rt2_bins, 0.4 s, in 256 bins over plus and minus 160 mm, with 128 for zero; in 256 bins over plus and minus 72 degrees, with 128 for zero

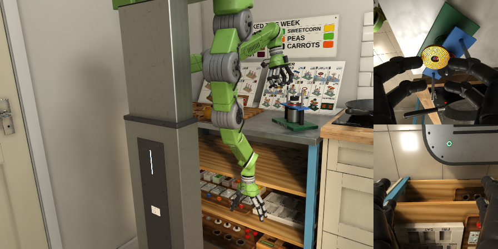R 211 -181 514, 0 0 -100, 0 100 0, 126, tips 18 -74 147, 18 74 147, -18 74 147, -18 -74 147. L 472 -218 1041, -6 -24 -97, 98 -17 -1, 31, tips 18 23 130, 18 -25 131, -18 -20 130, -18 20 129. Base. Camera -861 -775 1247, 73 63 -25, 64 -76 -6

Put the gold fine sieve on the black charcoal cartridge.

0 128 128 128 128 128 128 0 128 128 128 128 128 128 128 128 128 128 128 128 136 80 115 128 128 128 222 128 128 128 128 128 128 128 128 128 128 128 128 128 128 128
